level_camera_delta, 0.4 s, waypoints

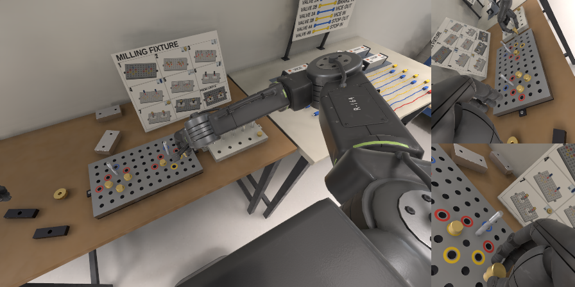R -97 495 350, 1 100 -1, -61 1 79, 12, tips 13 27 104, 20 52 105, 5 52 105, -9 35 47, -18 35 43. L -470 372 109, -1 100 0, -62 0 -78, 81, tips 13 10 103, 18 -89 104, 3 -90 105, -11 -90 102, -24 -88 86. Base. Camera 582, 0 79 61, 100 0 0

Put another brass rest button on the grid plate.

R455529477500511501488t501515495i498491497m500492497r500500500l501499500 L500501499500499499500 B500499500
